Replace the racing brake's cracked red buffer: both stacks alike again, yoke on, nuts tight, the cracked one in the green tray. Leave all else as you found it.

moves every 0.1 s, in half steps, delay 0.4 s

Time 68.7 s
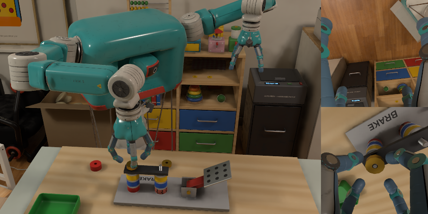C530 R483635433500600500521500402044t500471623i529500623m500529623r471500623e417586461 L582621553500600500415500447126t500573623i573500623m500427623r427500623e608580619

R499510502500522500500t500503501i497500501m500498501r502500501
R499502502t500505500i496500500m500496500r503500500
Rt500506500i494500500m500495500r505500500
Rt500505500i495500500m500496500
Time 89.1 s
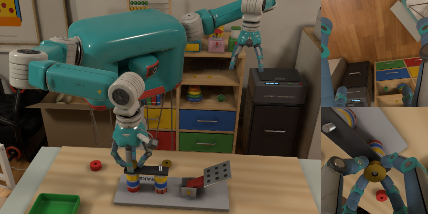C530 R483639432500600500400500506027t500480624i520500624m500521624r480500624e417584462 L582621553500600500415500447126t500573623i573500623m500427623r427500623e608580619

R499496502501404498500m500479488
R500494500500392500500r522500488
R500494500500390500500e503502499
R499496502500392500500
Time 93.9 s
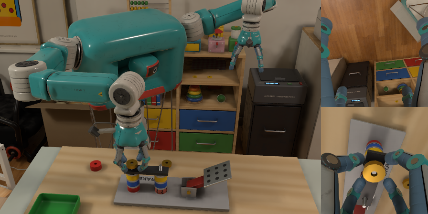C530 R483639432500600500568500574041t500473623i527500623m500527623r473500624e416591460 L582621553500600500415500447126t500573623i573500623m500427623r427500623e608580619

R499496502500602500500
R500498500500602500500
R500498500500602500500e502494501
R499496502500602500500
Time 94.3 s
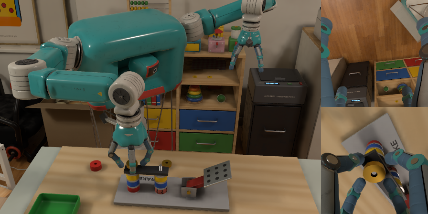C530 R483639432500600500600500505041t500473623i527500623m500527623r473500624e416590460 L582621553500600500415500447126t500573623i573500623m500427623r427500623e608580619

R499496502500602500500
R499498502500602500500
R499498502498602499500e499488502
R499496502498602499500
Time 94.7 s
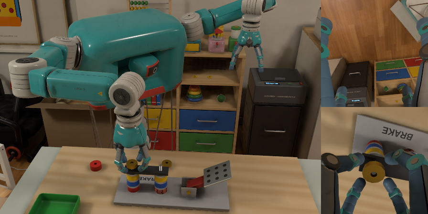C530 R484639432500600500574500433041t500473623i527500623m500527623r473500624e417589461 L582621553500600500415500447126t500573623i573500623m500427623r427500623e608580619

R497494501500602500500i499500500r502500500
R497498501500604500500t500504501i495500500m500495500r506500500
R499498502500604500500
R499496502500602500500t500504500i495500500r506500500e501488503
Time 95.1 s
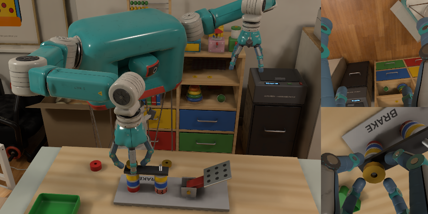C530 R484639432500600500506500400041t500473623i527500623m500527623r473500624e416588461 L582621553500600500415500447126t500573623i573500623m500427623r427500623e608580619

R499496502500602500500t500506500i495500500m500495500r506500500
R499496502500576500500t500506500i495500500m500495500r506500500
R499498502500534500500t500505500i495500500m500495500r506500499
Rt500504500i499500500m500495500r502500499
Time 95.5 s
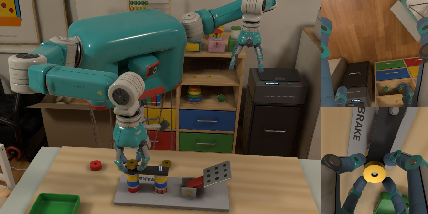C530 R483639432500600500434500425035t500476623i524500623m500524623r476500624e416587461 L582621553500600500415500447126t500573623i573500623m500427623r427500623e608580619

Rt500505497i493500497m500494497r508500496
Rt500511494i484500492m500486492r517500491
R499498502500472500500t500516491i477500487m500478487r524500486
R499496502500430500500i477500487
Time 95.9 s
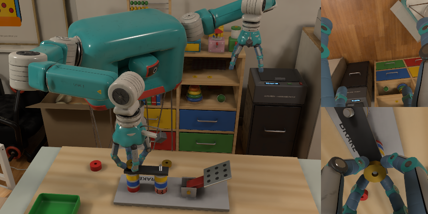C530 R483639433500600500405500469026t500481624i520500624m500520623r481500624e416585461 L582621553500600500415500447126t500573623i573500623m500427623r427500623e608580619

R500496500500406500500
R500496500500400500500t500513493i481500490m500482491r520500490e500504500
R500496500500398500500t500511495i485500493m500485493r517500492
R500496500500396500500t500512494i482500491m500483492r519500490
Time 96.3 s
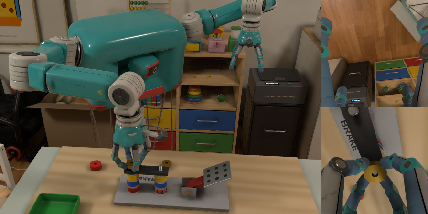C530 R483639433500600500411500454022t500483623i518500623m500518622r483500623e416586461 L582621553500600500415500447126t500573623i573500623m500427623r427500623e608580619

R500496500500396500500t500514493i480500490m500481490r522500489
R499496502501398498500t500516492i478500488m500479489r524500487e498504499
R500496500501398498500
R502496501498398499500r523500487
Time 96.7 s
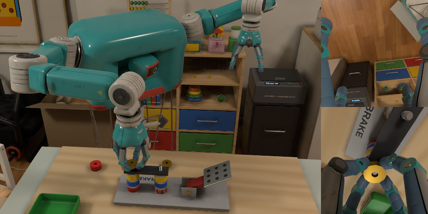C530 R483639433499600500467500406023t500483623i518500623m500518622r482500623e417587461 L582621553500600500415500447126t500573623i573500623m500427623r427500623e608580619

R501496503498398499500
R501496503500398500500e500502500
R502496501500396500500
R501496503500396500500
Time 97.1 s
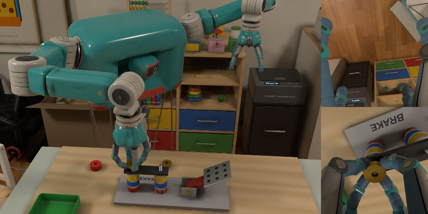C530 R483639432500600500543500410022t500483623i518500623m500518622r483500623e416589461 L582621553500600500415500447126t500573623i573500623m500427623r427500623e608580619

R501496503500398500500
R501496503500398500500e503500499
R501496503500398500500
R501496503500396500500
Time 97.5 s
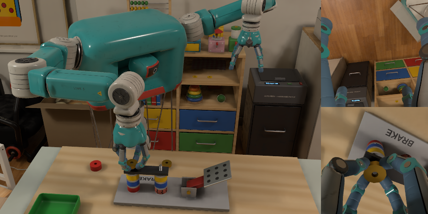C530 R483639432500600500594500466022t500483623i518500623m500518622r483500623e416590461 L582621553500600500415500447126t500573623i573500623m500427623r427500623e608580619

R501496503502396501500
R501496503502398501500e502504501
R501496503500398500500
R500496504500396500500
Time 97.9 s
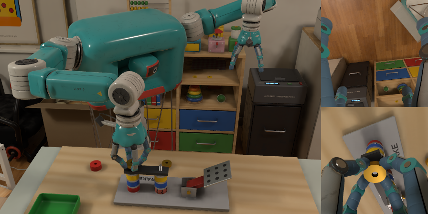C530 R483639432500600500591500542022t500483623i518500623m500518622r483500623e416591460 L582621553500600500415500447126t500573623i573500623m500427623r427500623e608580619

R498494503500398500500e499500497
R499494502500398500500
R499492502500398500500
R499492502500398500500t500511495i484500493m500486493r517500492
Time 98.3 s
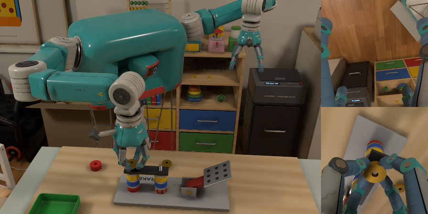C530 R483639432500600500535500594022t500483623i518500623m500518622r483500623e417592460 L582621553500600500415500447126t500573623i573500623m500427623r427500623e608580619

R499492502500398500500t500512494i483500492m500484492r518500491e500498500
R498494503502398501500t500513493i481500490m500482491r520500490e500494500
R497494501500424500500t500515492i479500488m500480489r522500488
R497496501500466500500t500516491i478500487m500479488r523500487
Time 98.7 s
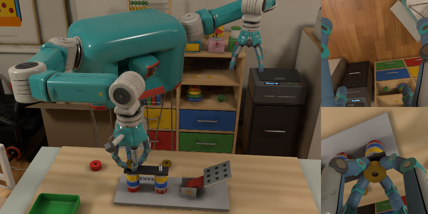C530 R484639432500600500460500591022t500483623i518500623m500518623r483500623e417593460 L582621553500600500415500447126t500573623i573500623m500427623r427500623e608580619

R499496502t500513493i481500490m500482490r520500489
Rt500511495i485499493m500485493r517499492
hold
R499486502500510500500
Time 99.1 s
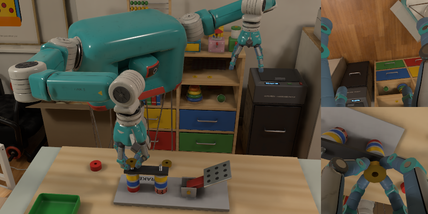C530 R483638432500600500413500550022t500483623i518500623m500518623r483500623e416592460 L582621553500600500415500447126t500573623i573500623m500427623r427500623e608580619

R499472502500526500500t500511494
R500466516500536500500
R503472537500538500500
R505484561498538499500
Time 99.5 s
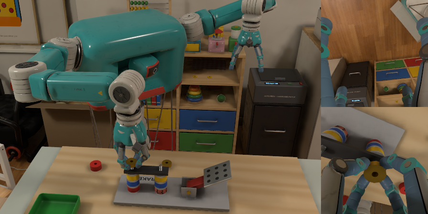C530 R483638432500600500414500550023t500483623i518500623m500518623r483500623e417593460 L582621553500600500415500447126t500573623i573500623m500427623r427500623e608580619

R506502583498538499500
R505524592500538500500
R507544589502538501500
R505564569502538501500
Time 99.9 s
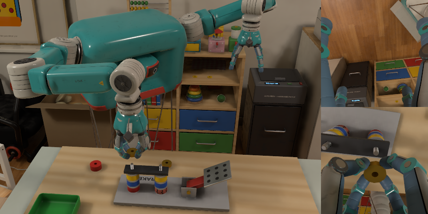C530 R484632438500600500430500571023t500483623i518500623m500518623r483500623e416590461 L582621553500600500415500447126t500573623i573500623m500427623r427500623e608580619

R504580547500538500500e498530496
R502578527500538500500e502530497
R500564512501538498500t500512494i483499491m500484492r518499490e504528498
R500550504500538500500t500511495i484499493m500485493r517499492
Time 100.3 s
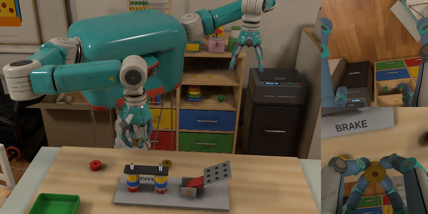C530 R486640457500600500453500588023t500483623i518500623m500518623r483500623e413592460 L582621553500600500415500447126t500573623i573500623m500427623r427500623e608580619

R499536502500538500500i485499493m500486493r516499492
R499524502500528500500t500505498i493500497m500493497r508500497
Rt500500499i499500500m500500501r500500501
R500500500t500498500i501500500m500501500r498500500
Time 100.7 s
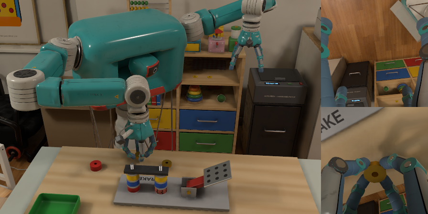C530 R486656461500600500480500598023t500483623i518500623m500518623r483500623e414598460 L582621553500600500415500447126t500573623i573500623m500427623r427500623e608580619

Rt500497500i502500500m500503500r497500500
Rt500497500i504500499m500504499r496500499
Rt500492500i509500500m500509500r490500500
R499496502i507500500m500507500r489500499
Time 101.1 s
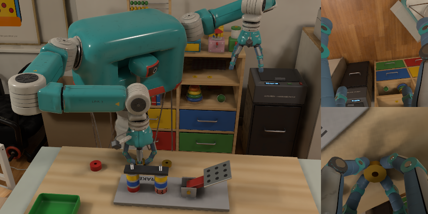C530 R486661462500600500496500600025t500481623i520500623m500520623r481500624e414601459 L582621553500600500415500447126t500573623i573500623m500427623r427500623e608580619

Rr492500500
Ri502500500r496500500
R499490502t500499500r499500500
R499480502r501500500
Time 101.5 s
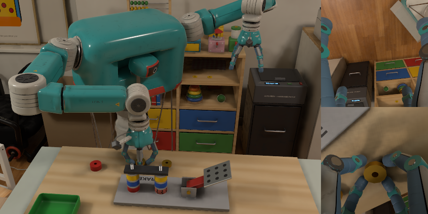C530 R486661462500600500496500600037t500475623i525500623m500525623r476500623e414601459 L582621553500600500415500447126t500573623i573500623m500427623r427500623e608580619

R499464502498508499500
R500452500498522499500t500499500i501500500m500501500r500500501
R500440496500530500500t500494500i506500500m500506500r494500500
R502430489500534500500t500494500i506500500
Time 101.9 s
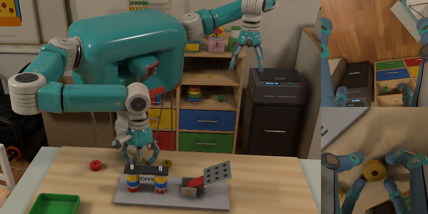C530 R486660462500600500496500600043t500472623i528500623m500528623r470500623e414601459 L582621553500600500415500447126t500573623i573500623m500427623r427500623e608580619

R505428477500534500500
R508430463500534500500r498500500
R510440448500534500500
R512452437500534500500e523476505
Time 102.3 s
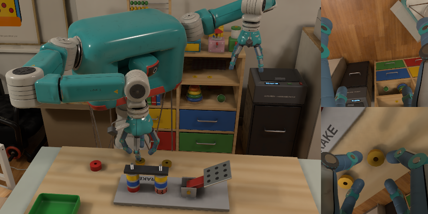C530 R487649461500600500513500599049t500469623i531500623m500531623r468500623e414596460 L582621553500600500415500447126t500573623i573500623m500427623r427500623e608580619

R515466429500534500500e530484504
R516476428500534500500e535490505
R514490434500534500500
R513500444498536499500
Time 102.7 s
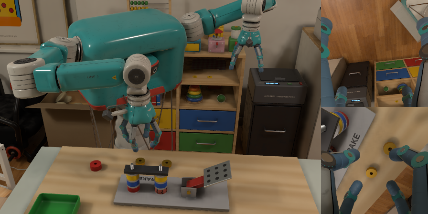C530 R488635451500600500539500592055t500466623i534500623m500534623r465500623e416590460 L582621553500600500415500447126t500573623i573500623m500427623r427500623e608580619

R508510463497536501500
R504516481497534501500
R500514493498524499500
R498506499
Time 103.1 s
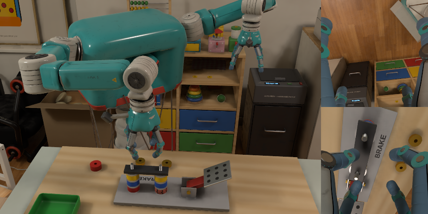C530 R492632436500600501562499579055t500466623i534500623m500534623r465500623e423588461 L582621553500600500415500447126t500573623i573500623m500427623r427500623e608580619

R499500502500502500500
hold
Rt500501500i499500500m500499500r501500500
R499506502t500503499i495500499m500496499r505500499
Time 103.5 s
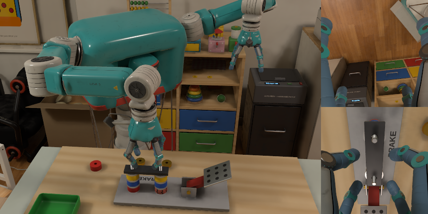C530 R493635431500600500577500564055t500466623i534500623m500534623r465500623e427589461 L582621553500600500415500447126t500573623i573500623m500427623r427500623e608580619

R501522503t500507498i490500497m500490497r510500497
R502532501500502500500t500500501i500500501m500500501r501500500
R500534500t500499501i501500501m500501501r499500501
R499524502t500503501i498500501m500498501r502500501
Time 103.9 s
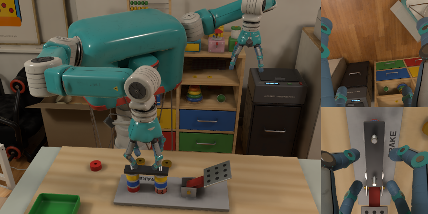C530 R493635432500600500577500564055t500466623i534500623m500534623r466500623e427590461 L582621553500600500415500447126t500573623i573500623m500427623r427500623e608580619

R499510502i495500500
Rt500505500i495500500m500495500r505500500
Ri495500500m500501500r504500500
Rt500503499i496500499m500496499r504500499
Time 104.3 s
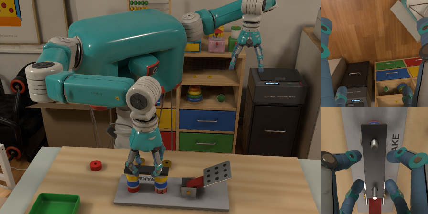C530 R493643431500600500578500563050t500468623i531500623m500531623r469500623e427593461 L582621553500600500415500447126t500573623i573500623m500427623r427500623e608580619

Rt500507497i490500496m500490496r510500496
Rt500512495i484500493m500483494r515500494
Ri484500493r515500494
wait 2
R499482502
R499466502
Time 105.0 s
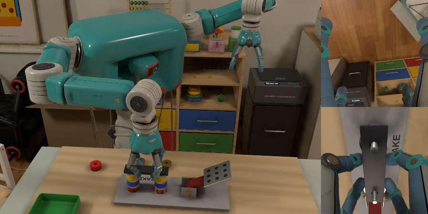C530 R493644431500600500578500563039t500474622i525500622m500526622r474500622e426594461 L582621553500600500415500447126t500573623i573500623m500427623r427500623e608580619

R500456504
R501454510
R501458529e493474503 Le500500500
R506468552
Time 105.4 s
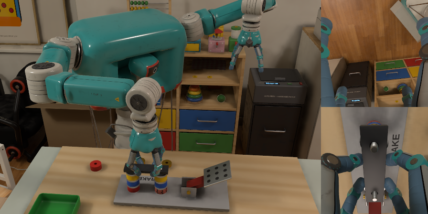C530 R493642431500600500578500563038t500474622i525500622m500526622r474500622e426594461 L582621553500600500415500447126t500573623i573500623m500427623r427500623e608580619

R507482577
R509498590
R508520587
R507542577
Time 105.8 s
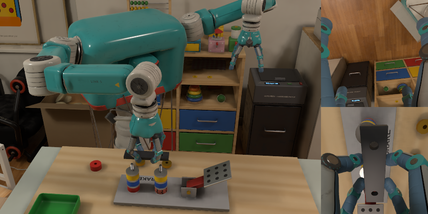C530 R493633436500600500578500563038t500474622i525500622m500526622r474500622e426589461 L582621553500600500415500447126t500573623i573500623m500427623r427500623e608580619

R505562554e498522496
R502572532
R501560514
R500540507
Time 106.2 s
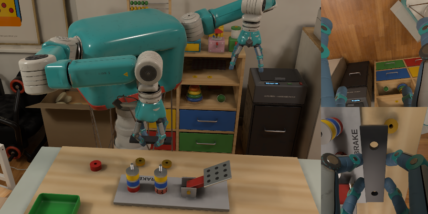C530 R496635454500600500578500563038t500474622i525500622m500526622r474500622e424588461 L582621553500600500415500447126t500573623i573500623m500427623r427500623e608580619

R500518504
hold
hold
hold
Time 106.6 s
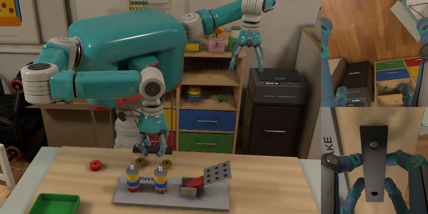C530 R496650460500600500578500563038t500474622i525500622m500526622r474500622e424594460 L582621553500600500415500447126t500573623i573500623m500427623r427500623e608580619

R498508499
R498518499
R498522499
R499520502
R499516502
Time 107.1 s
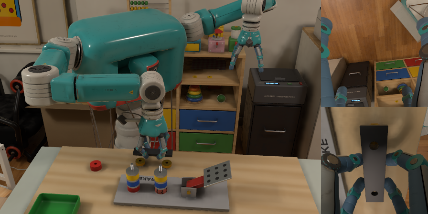C530 R496651461500600500578500563038t500474622i525500622m500526622r474500622e424595460 L582621553500600500415500447126t500573623i573500623m500427623r427500623e608580619

R499512502t500508497i489500496m500489496r511500496
R500506500t500503499i496500499m500496499r504500499
R500502500t500499500i501500500m500501500r499500500
R499498502t500498500i502500500m500502500r498500500
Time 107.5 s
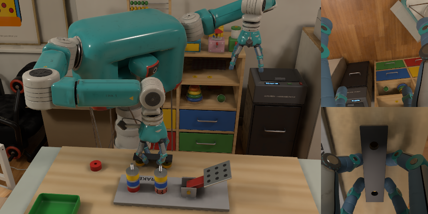C530 R496656460500600500578500563038t500474622i525500622m500526622r474500622e424598460 L582621553500600500415500447126t500573623i573500623m500427623r427500623e608580619

Rt500497500i503500500m500503500r497500500
Rt500496500i504500500m500504500r496500500
Rt500494500i507500500m500506500r493500500
Rr495500500
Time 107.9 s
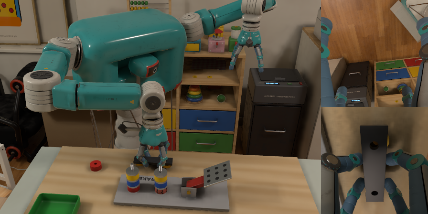C530 R496659460500600500578500563041t500473623i527500623m500527622r473500623e424599460 L582621553500600500415500447126t500573623i573500623m500427623r427500623e608580619

hold
hold
R499492502
R499486502
R499480502500502500500
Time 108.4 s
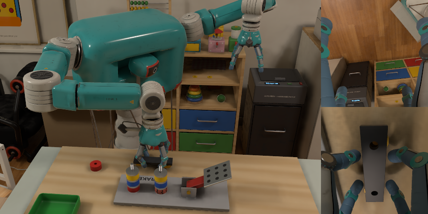C530 R496659460500600500578500563053t500466623i533500623m500533623r467500623e424599460 L582621553500600500415500447126t500573623i573500623m500427623r427500623e608580619

R499476502500506500500t500503500i496500500m500497500r503500500
R500468500500520500500t500504500m500496500r504500500
R499462497500532500500t500504500i496500500
R501456494500536500500t500502500i497500500m500497500r503500500
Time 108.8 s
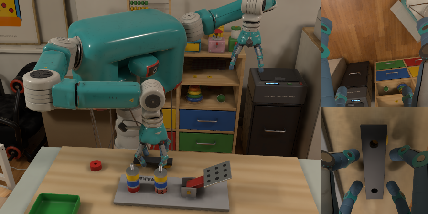C530 R496657460500600500578500563056t500465623i535500623m500534623r466500623e424599460 L582621553500600500415500447126t500573623i573500623m500427623r427500623e608580619

R502452489500536500500t500505499i491500498m500492498r508500498
R503452483498536499500t500501500i498500500m500499500r501500500e503472502
R503454479498536499500t500505499i493500498m500493498r507500498e504472505
R505458473500538500500t500498501i503500501m500503501r497500501e509476505
